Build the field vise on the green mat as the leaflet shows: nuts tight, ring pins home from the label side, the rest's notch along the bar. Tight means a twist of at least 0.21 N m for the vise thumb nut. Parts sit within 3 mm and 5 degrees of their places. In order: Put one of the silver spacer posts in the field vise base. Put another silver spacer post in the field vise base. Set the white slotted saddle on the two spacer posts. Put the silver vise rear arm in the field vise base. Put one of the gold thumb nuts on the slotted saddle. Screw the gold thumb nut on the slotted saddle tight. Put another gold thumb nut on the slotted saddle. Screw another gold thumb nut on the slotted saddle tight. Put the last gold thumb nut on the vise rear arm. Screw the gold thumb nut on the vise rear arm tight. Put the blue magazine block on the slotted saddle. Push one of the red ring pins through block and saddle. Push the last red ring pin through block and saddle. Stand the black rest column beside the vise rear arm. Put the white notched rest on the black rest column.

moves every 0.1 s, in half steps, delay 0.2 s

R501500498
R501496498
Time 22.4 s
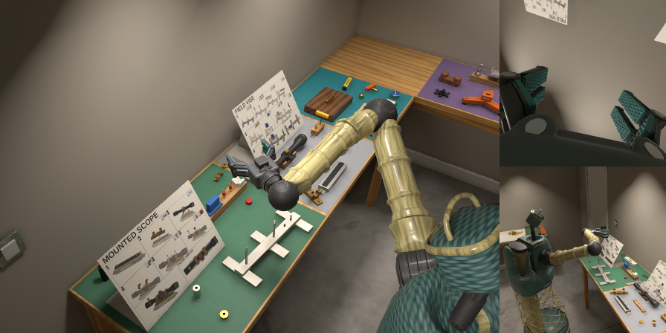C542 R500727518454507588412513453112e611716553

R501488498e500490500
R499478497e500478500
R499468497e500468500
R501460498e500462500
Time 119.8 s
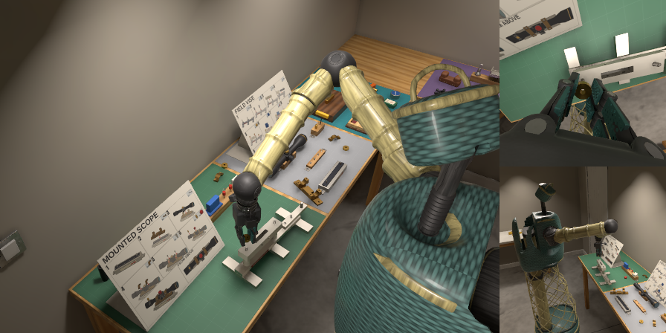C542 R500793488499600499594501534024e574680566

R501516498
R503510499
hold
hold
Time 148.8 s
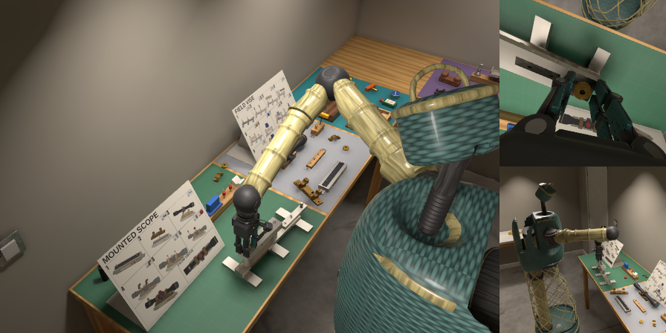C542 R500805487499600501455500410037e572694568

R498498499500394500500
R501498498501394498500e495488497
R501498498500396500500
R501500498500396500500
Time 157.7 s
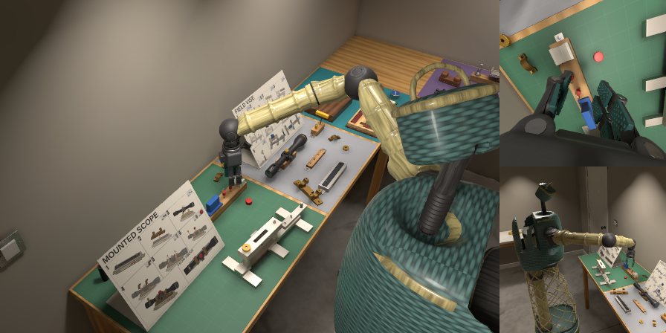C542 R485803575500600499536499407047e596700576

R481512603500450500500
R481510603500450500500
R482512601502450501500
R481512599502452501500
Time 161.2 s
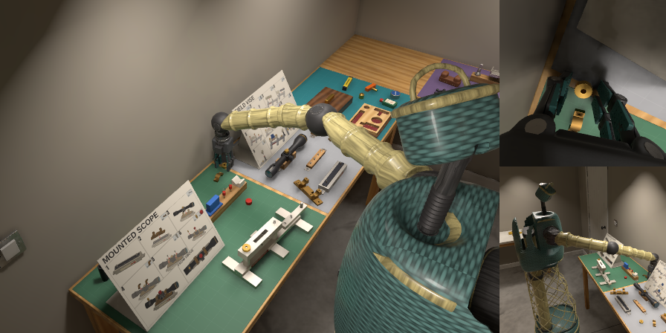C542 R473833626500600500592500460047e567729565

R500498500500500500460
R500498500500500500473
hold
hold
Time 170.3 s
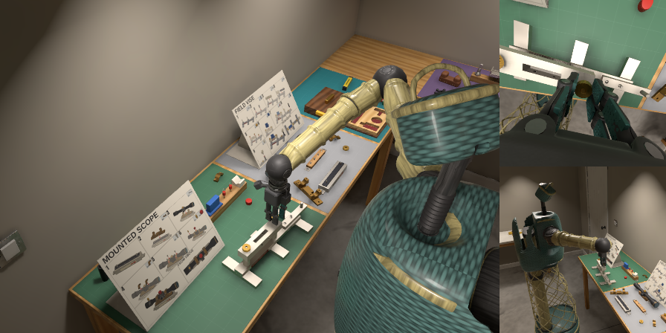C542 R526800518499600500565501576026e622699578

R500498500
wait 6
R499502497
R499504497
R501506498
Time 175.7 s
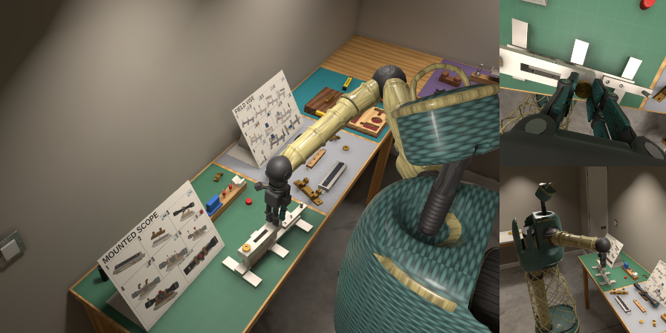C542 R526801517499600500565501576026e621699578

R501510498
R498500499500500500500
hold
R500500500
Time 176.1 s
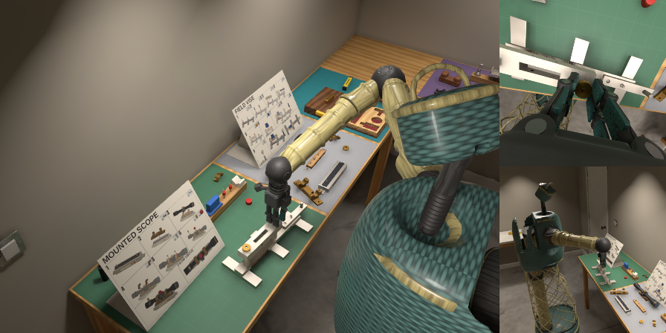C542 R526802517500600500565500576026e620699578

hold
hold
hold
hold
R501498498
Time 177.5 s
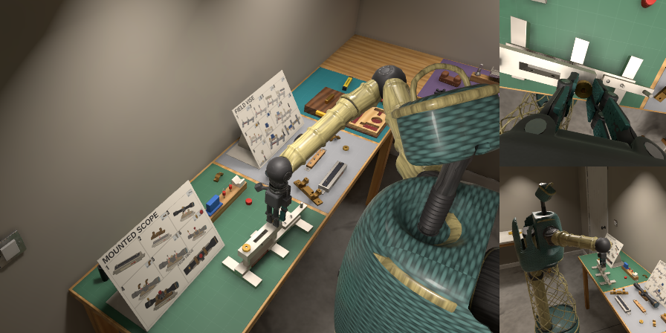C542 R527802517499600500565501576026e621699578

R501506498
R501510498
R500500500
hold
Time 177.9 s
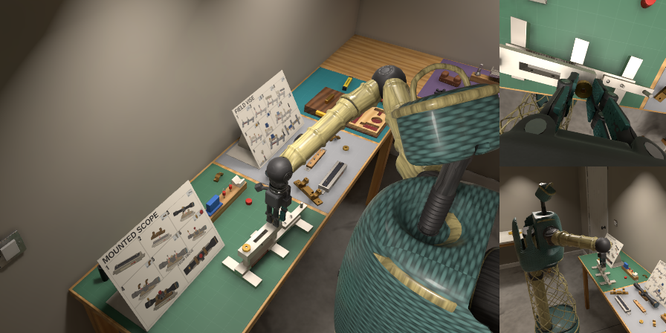C542 R527802517499600500565501576026e621699578

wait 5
R499498497
R498498499
R498500499
hold
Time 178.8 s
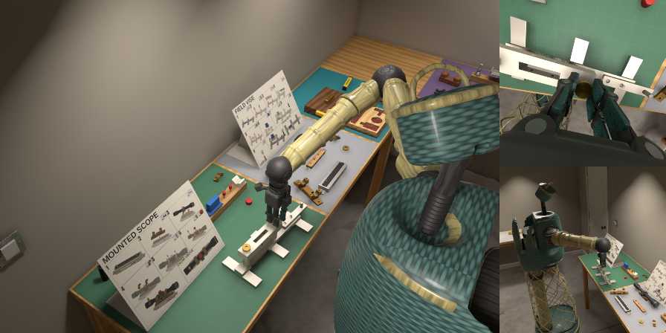C542 R527802517499600500565501576026e621699578

R500502500
R502502501
hold
R499502497
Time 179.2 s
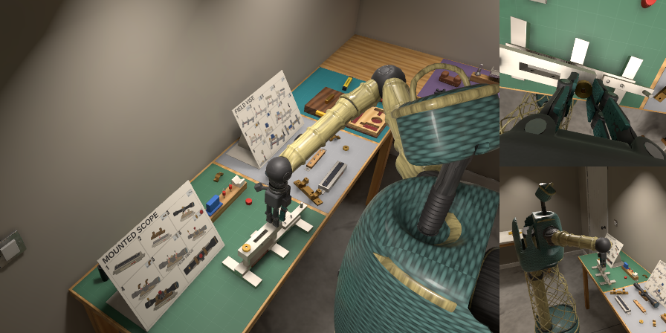C542 R527802517499600500565501576026e621699578

hold
R497504496
hold
R498504499
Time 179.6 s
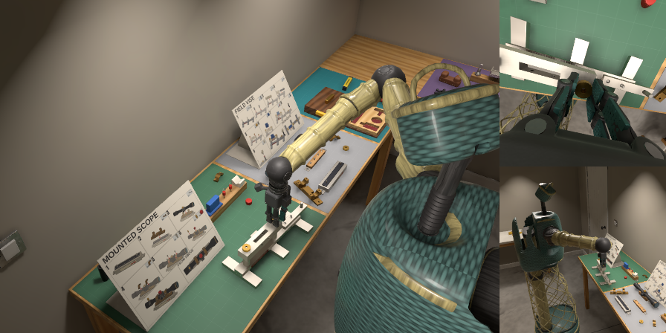C542 R527802517499600500565501576026e620699578

R499504502
hold
hold
R500504500
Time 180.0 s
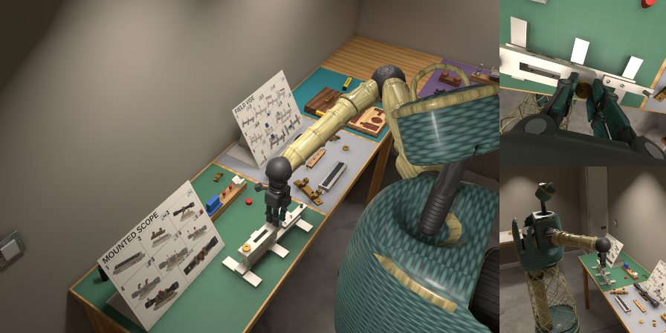C542 R526802517500600500565501576026e620699578

R503506499
hold
R500500500500500500500
hold
hold
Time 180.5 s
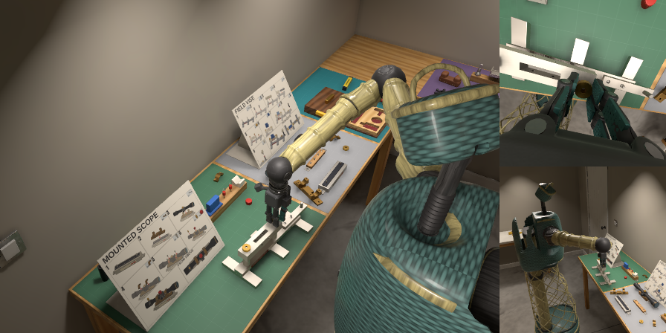C542 R526802517499600500565501576026e621699578

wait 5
R499502497
R499504497
hold
hold
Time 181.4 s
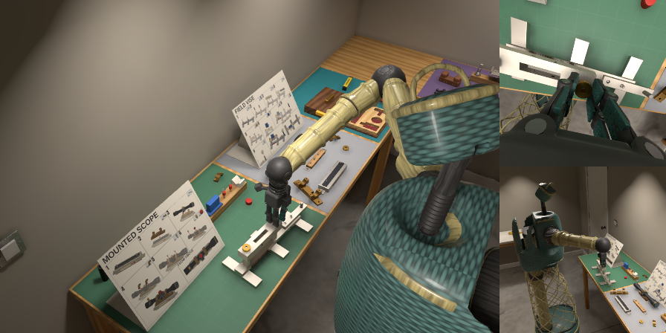C542 R526802517499600500565501576026e621699578

R500504500
hold
R501504498
hold
R499504497
hold
R497504496
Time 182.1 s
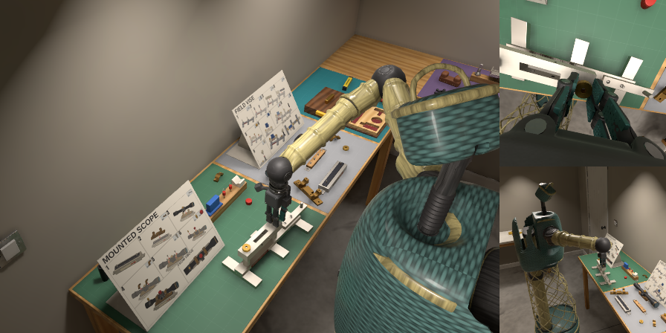C542 R526802517499600500565501576026e621699578

R496504498
R497504501
R499504502
R501504503
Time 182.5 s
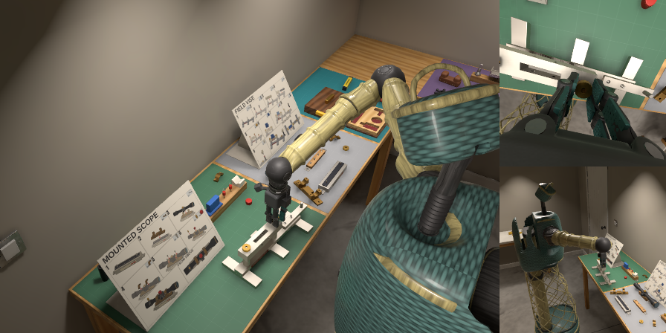C542 R526802517499600500565500576026e620699578

R502504505
R502504501
hold
R502502496
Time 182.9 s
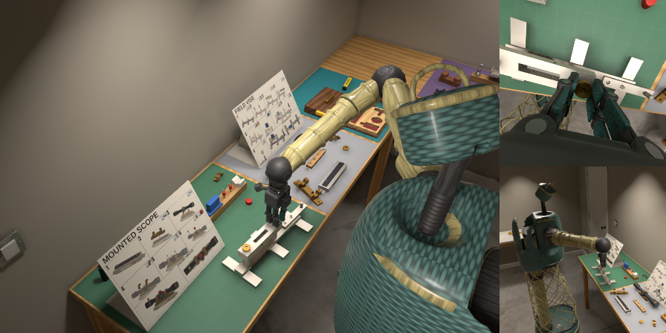C542 R526803518499600499565501576026e621699578

R499502497
R499502497
R501502498
R501502498499500502500
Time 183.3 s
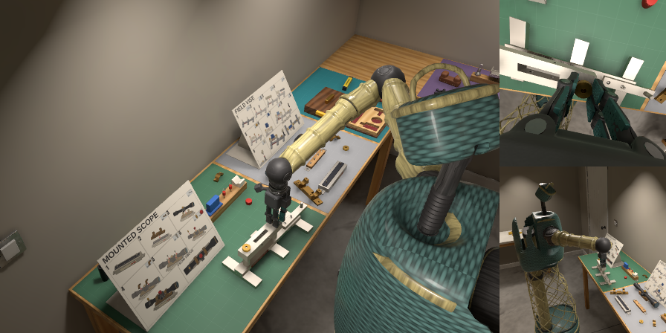C542 R526803517499600500565501576026e620699578

R501504498
R499504497
R499504497
R499506497
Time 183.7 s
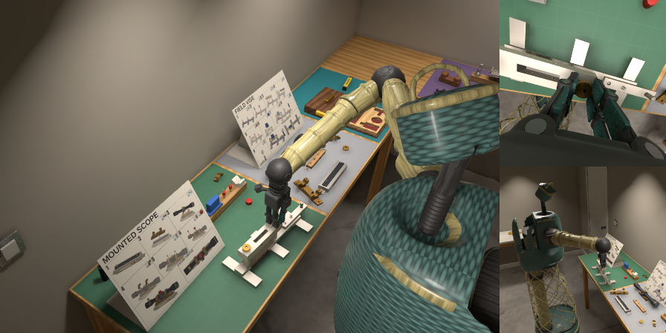C542 R526804518498600500565501576026e620699578

R498506499500500500500
hold
R500504500
R500504500501500498500
hold
R500500500500500500500
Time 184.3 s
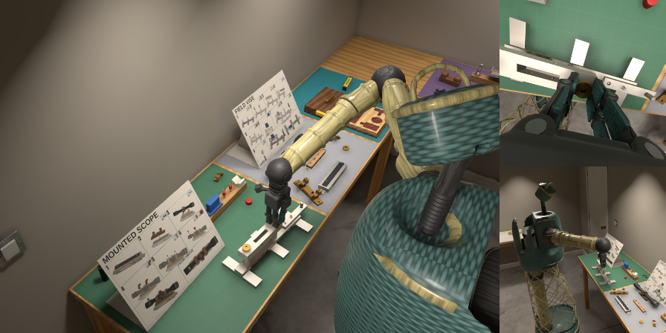C542 R526804518498600500565501576026e620699578

hold
hold
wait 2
R498500499500516500500
R498502499500536500500
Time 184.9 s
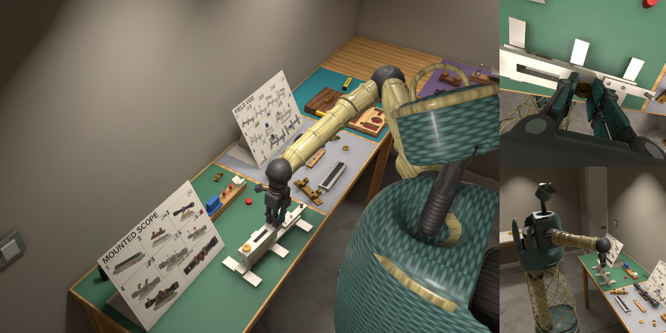C542 R526804518499600500565501576026e620699578

R498502499499564502500
R498502499499590502500e504512500
R498502499497602501500
R497502501497604501500e504514500
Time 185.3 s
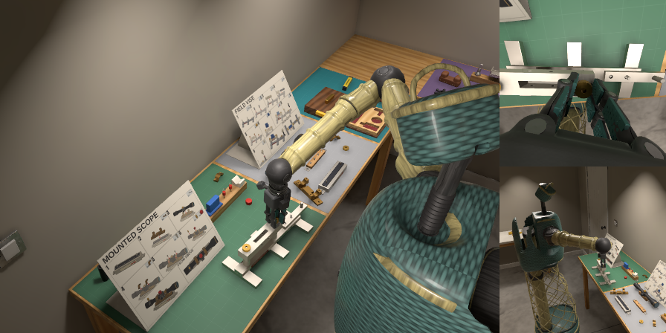C542 R526804517499600500591501540026e620700578

R497502501499604502500
R497502501499604502500e504514500
R499502502499604502500
R499502502499606502500e509516500
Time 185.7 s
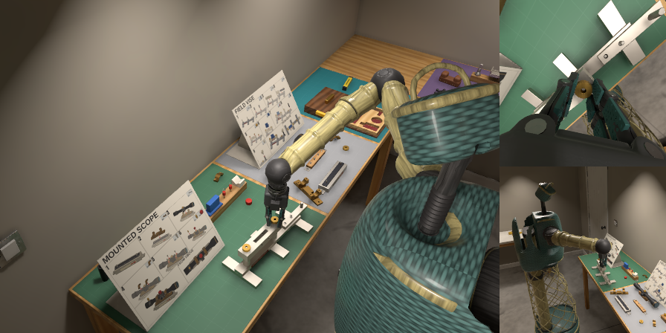C542 R525804517499600500594501465026e621703579

R499502502500604500500
R499502502500604500500
R501502503499604502500e509510500
R501502503499604502500
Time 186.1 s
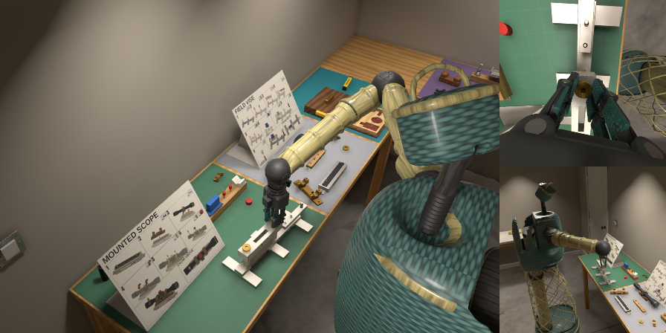C542 R525804518499600500542501409026e621705579

R502502501497604501500
R502502501497604501500e507514499
R502502501498602499500
R502500501497602501500e509516500
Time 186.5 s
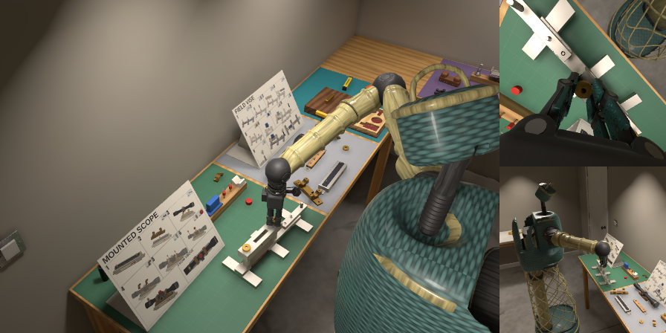C542 R525804518498600500475500403026e622706579

R502500501499604502500
R503500499499604502500
R503500499497604501500
R503500499497604501500e510514499
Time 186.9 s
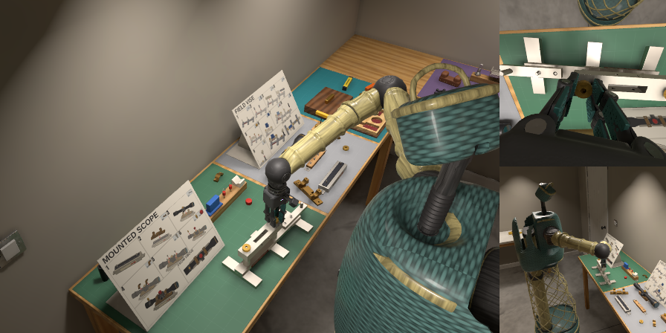C542 R525804519499600500410499456026e624709579

R503500499499604502500
R503500499499604502500
R503500499499598502500e510512499
R501500498500564500500
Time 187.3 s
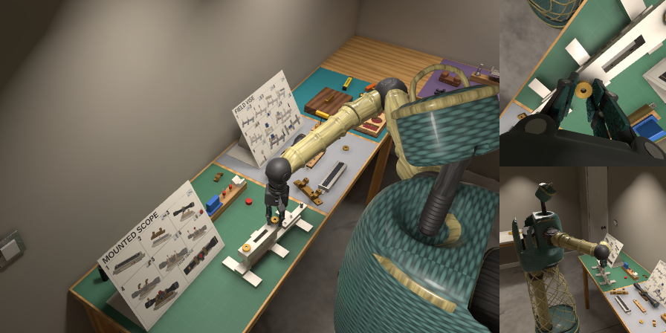C542 R526804519499600500405499532026e625711579

R500500500500526500500
hold
hold
R500500500500496500511
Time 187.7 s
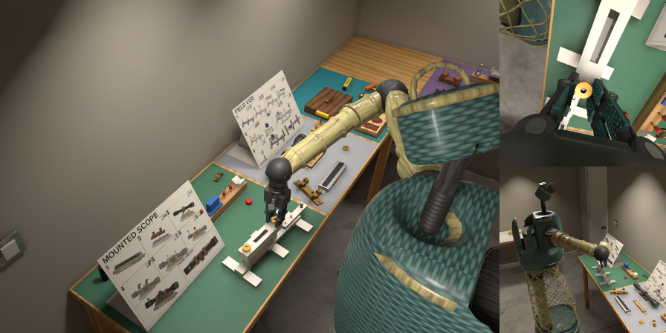C542 R526804518499600499419499558026e626713579

R500500500502492501500
R499504497502482501500
R496506495500466500500
R496502495500436500500
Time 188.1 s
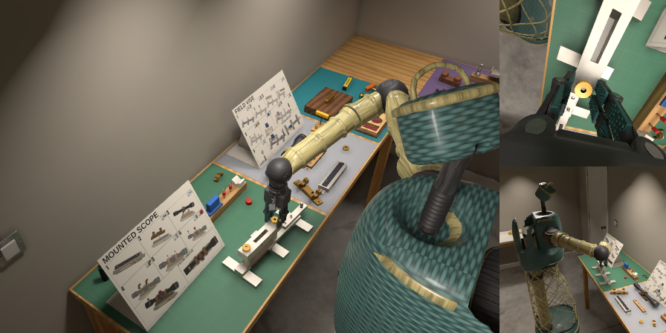C542 R526805518498600500415499553037e626712579

R499500497501408498500e495492502
R501500498503396499500
R500498500502394501500
R498498499500396500500e497490501
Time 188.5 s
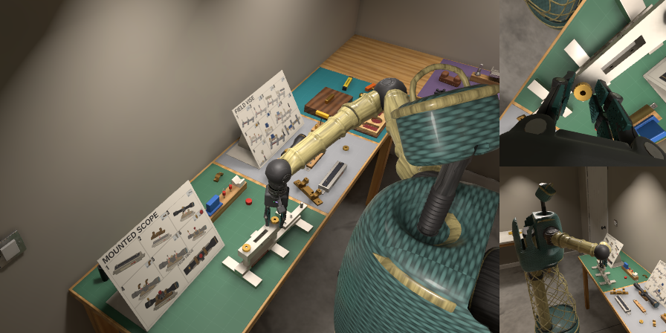C542 R526805518499600500400499504037e625711579

R499500497501396498500
R499500497501394498500
R500500500502394501500e500494500
R500498500502396501500
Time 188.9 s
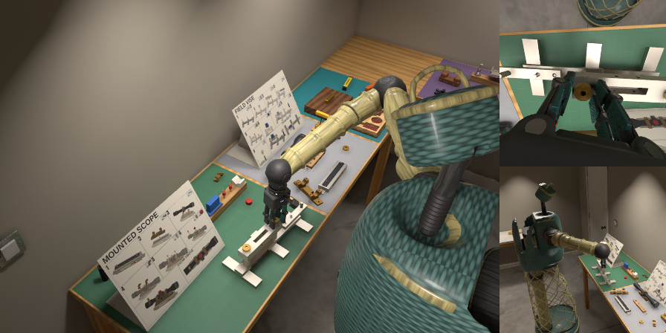C542 R526805518499600500426499432037e624709579

R501500498500394500500
R499500497501394498500e495490502
R498500499503396499500
R498500499502396501500
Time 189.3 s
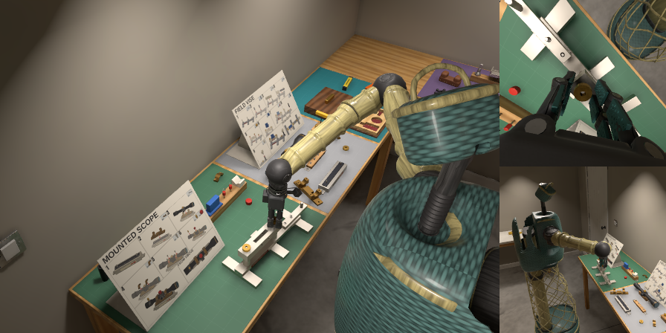C542 R526805518498600499496499400037e623707579

R501500498500394500500e496494498
R501498498501394498500
R500498500501396498500
R498496499500396500500e494486499
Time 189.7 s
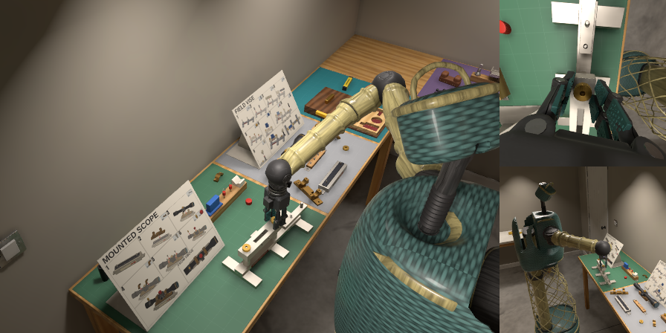C542 R526805518498600500568501427037e622705579

R499500497500396500500
R501500498502394501500e498492499
R500500500502394501500
R498498499503396499500
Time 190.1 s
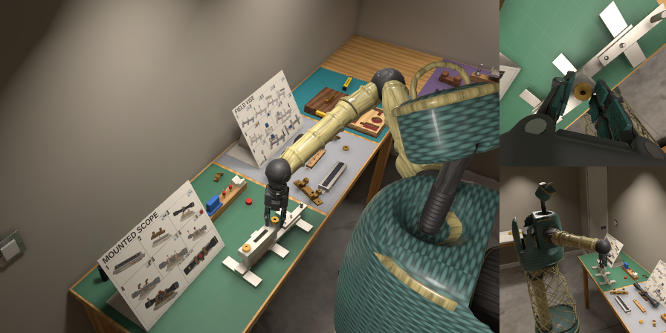C542 R526805518498600499600502496037e621702579

R499498497503396499500e491488500
R499500497501394498500
R501500498501394498500e496492500
R500500500500396500500
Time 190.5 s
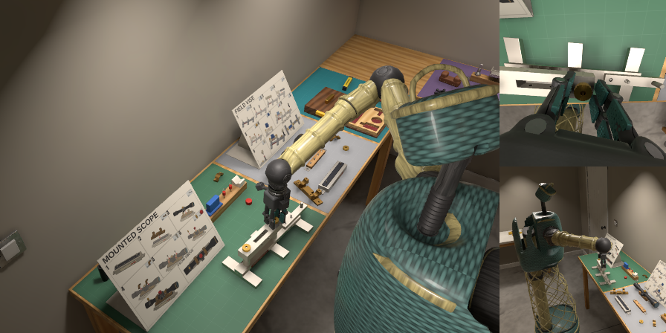C542 R526805518499600500566501575037e619699578

R500500500500396500500
R498498499502394501500e492488498
R499498497502402501500
R501500498502438501500
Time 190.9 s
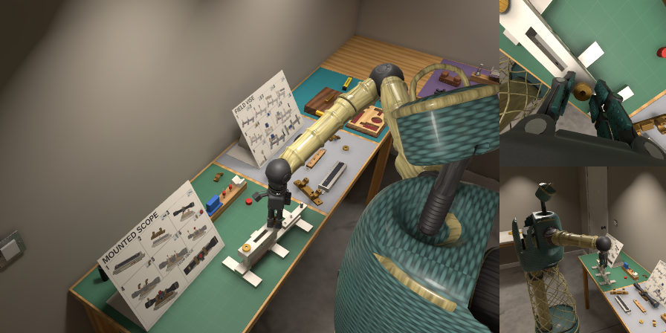C542 R526805518498600499503501600037e618697578

hold
hold
R498498499501500498463
hold
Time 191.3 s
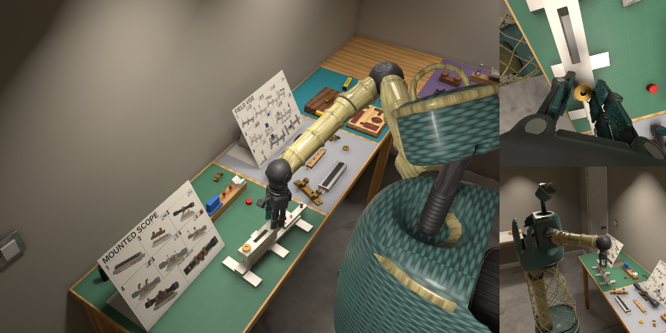C542 R526805518498600500466499594037e618695578

hold
hold
R501500498499504502500
R501500498499516502500
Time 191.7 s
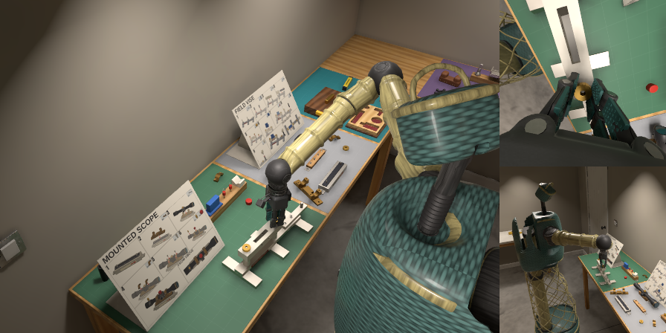C542 R526805518499600500466499594025e617695578

R501500498500534500500
R499500497498564499500e502510501
R499500497498592499500
R501500498498604499500e508514502
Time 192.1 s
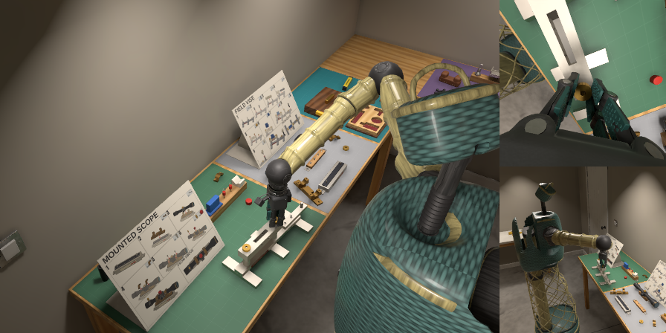C542 R526805518498600500484500599024e618695578

R501500498497606501500
R501500498497606501500e509516500
R501500498497604501500
R501500498497604501500e511514501
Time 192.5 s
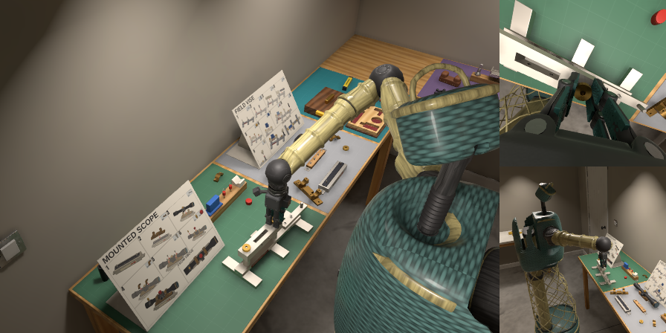C542 R526805518499600500557501582024e619698578

R501500498497606501500
R500500500499606502500e511516501
R500500500499606502500
R500500500499606502500
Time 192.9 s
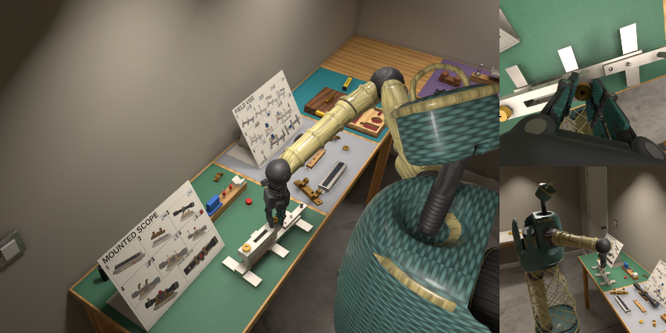C542 R526805518499600500598501517024e620701578

R500500500499606502500e509514500
R500498500499606502500
R500498500499606502500
R500498500499606502500e507514499
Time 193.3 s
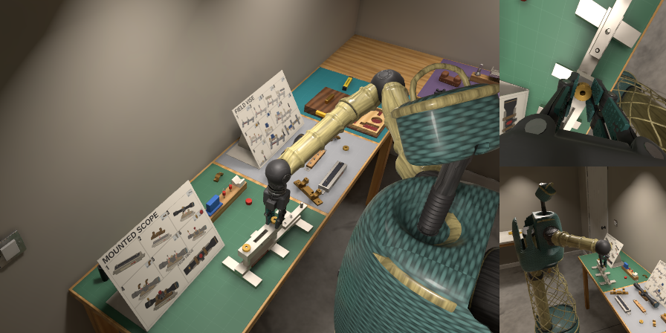C542 R526805518499600500582501442024e621703579

R500498500499606502500
R500498500499604502500
R500498500499604502500e509512500
R500498500499606502500
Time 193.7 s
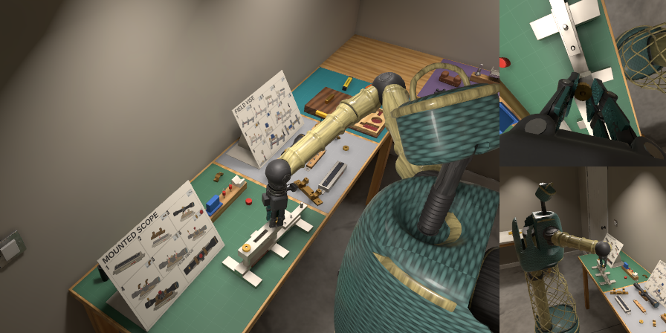C542 R526805518499600500516500401024e622706579

R500498500499606502500
R500498500497606501500e506512501
R500498500497606501500
R500498500499606502500
